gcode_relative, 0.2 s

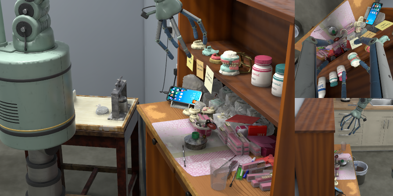R 223 -525 383, 32 -33 -89, 64 -62 46, 116, tips 0 -64 191, 60 -20 192, 37 52 191, -38 52 191, -60 -20 192. Camera -1165 -1139 835, 80 45 -39, 48 -87 -1

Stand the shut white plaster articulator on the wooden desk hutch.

G91 G1 X-0.4 Y0.7 Z0.3 A0.0 B0.0 C0.0 S115.5
